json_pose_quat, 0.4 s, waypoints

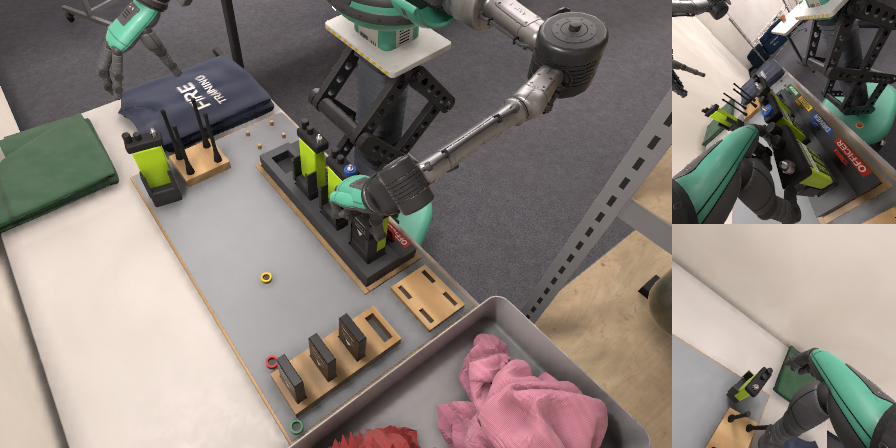R 572 21 285, 0 0 -100, 100 0 0, 96, tips 15 -12 123, 21 106 124, 4 106 125, -13 107 122, -28 104 102. L 373 434 146, 1 0 -100, 0 100 0, 32, tips 16 -14 109, 16 -78 108, 7 -45 62, -10 -43 56, -22 -41 51. Base. Camera 698 825 786, -35 -51 -79, -82 57 0
{"right": {"position": [0.572, 0.021, 0.285], "rotation": [0.000, -0.707, -0.707, 0.000], "gripper": 0.096, "thumb": [0.015, -0.012, 0.123], "index": [0.021, 0.106, 0.124], "middle": [0.004, 0.106, 0.125], "ring": [-0.013, 0.107, 0.122], "little": [-0.028, 0.104, 0.102]}, "left": {"position": [0.373, 0.434, 0.146], "rotation": [0.006, 0.002, 1.000, 0.002], "gripper": 0.032, "thumb": [0.016, -0.014, 0.109], "index": [0.016, -0.078, 0.108], "middle": [0.007, -0.045, 0.062], "ring": [-0.010, -0.043, 0.056], "little": [-0.022, -0.041, 0.051]}, "base": [0.000, 0.000, 0.000]}

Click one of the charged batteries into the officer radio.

{"right": {"position": [0.572, 0.021, 0.286]}, "left": {"position": [0.373, 0.434, 0.151], "rotation": [0.008, 0.002, 1.000, 0.002], "gripper": 0.038, "thumb": [0.015, -0.009, 0.116], "index": [0.015, -0.083, 0.115], "middle": [0.007, -0.045, 0.063], "little": [-0.021, -0.041, 0.052]}}
